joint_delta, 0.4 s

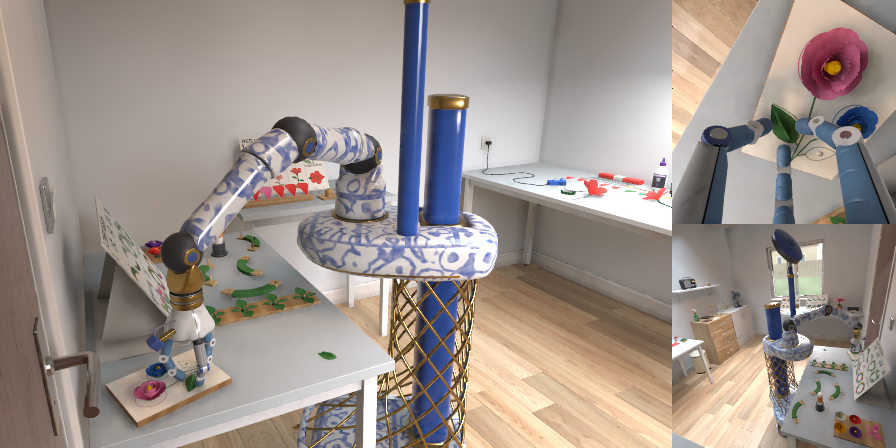R joints -67 71 -16 60 20 52 99, 367 518 29, 0 0 -100, 65 -76 0, 31, tips 0 -24 146, 20 12 146, -20 12 146. Torso joints 593. Base. Camera 30 1330 595, 7 -95 -30, -100 -7 0

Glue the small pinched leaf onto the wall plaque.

R499493499505499501500507t500497500i503501500m497502500 B500500500
